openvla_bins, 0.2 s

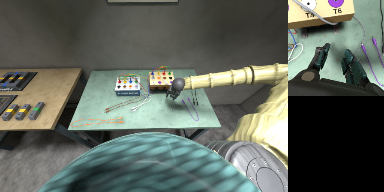R 225 -4 880, 4 28 96, 92 37 -15, 46. Base. Head -16 53. Camera 809, 0 -60 -80

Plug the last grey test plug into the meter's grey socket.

152 149 133 82 139 161 105 128 128 128 128 128
